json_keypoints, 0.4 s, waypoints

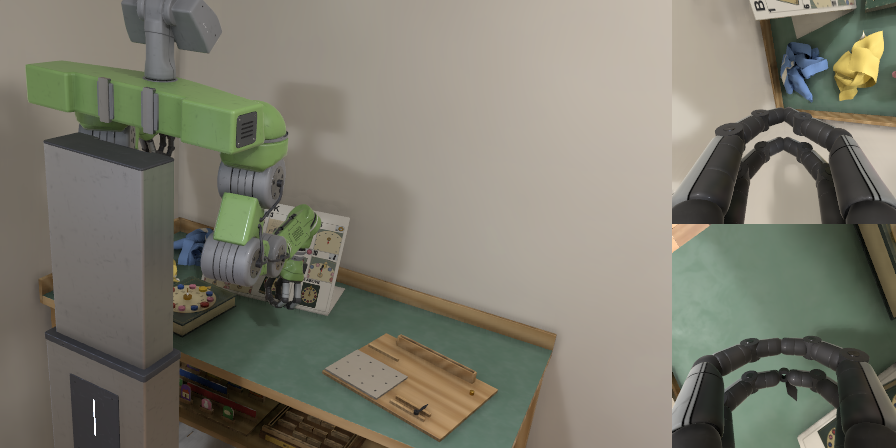R 404 -90 887, -23 11 -97, 49 87 -1, 0, tips 18 -7 129, 18 3 129, -18 11 130, -18 -12 130. L 530 426 1189, 52 1 -85, -84 17 -51, 0, tips 19 4 146, 18 -5 145, -18 -5 146, -18 4 146. Base. Camera -1028 -926 1816, 84 40 -37, 46 -88 9
{"right": {"points": [431.1, -103.6, 1002.9, 398.7, -98.6, 887.0, 408.4, -81.2, 886.8], "thumb": [18.3, -7.1, 129.4], "index": [18.4, 3.1, 129.4], "middle": [-18.4, 11.0, 130.0], "ring": [-18.4, -12.1, 129.6]}, "left": {"points": [467.6, 424.8, 1291.9, 521.8, 427.3, 1184.4, 538.6, 424.0, 1194.6], "thumb": [18.7, 4.3, 146.3], "index": [18.4, -4.7, 145.3], "middle": [-18.4, -4.7, 145.8], "ring": [-18.4, 4.4, 145.9]}, "base": [0.0, 0.0, 0.000]}

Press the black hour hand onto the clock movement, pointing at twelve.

{"right": {"points": [411.0, 44.4, 1009.3, 378.4, 50.4, 893.5, 387.6, 68.1, 893.6], "thumb": [18.4, 2.9, 122.6], "index": [18.4, -12.1, 118.4], "middle": [-18.4, -5.6, 119.2], "ring": [-18.4, 4.1, 119.4]}, "left": {"points": [467.6, 425.5, 1291.6, 521.8, 427.9, 1184.2, 538.6, 424.5, 1194.4], "thumb": [18.6, -25.6, 126.3], "index": [18.4, 34.5, 116.2], "middle": [-18.4, 34.3, 115.8], "ring": [-18.4, -34.6, 115.9]}, "base": [0.1, 0.1, 0.000]}
